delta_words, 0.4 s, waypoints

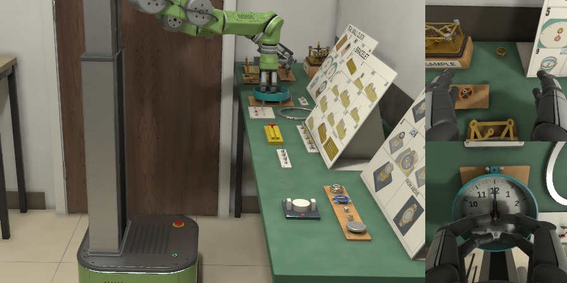R 211 552 2141, 0 100 0, 1 0 -100, 12, tips 18 -14 130, 18 14 131, -18 13 130, -18 -13 130. L 330 492 2458, 82 57 -4, -4 0 -100, 126, tips 18 79 144, 18 -79 144, -18 -79 144, -18 79 144. Base. Camera 587, 1 33 94, 100 -2 0

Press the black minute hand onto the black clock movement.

R right 20 away 1 tipaway 0t500500500i500500500m500499500r500500500 L right 0t500499500i500500500m500501500r500500500 B500500500
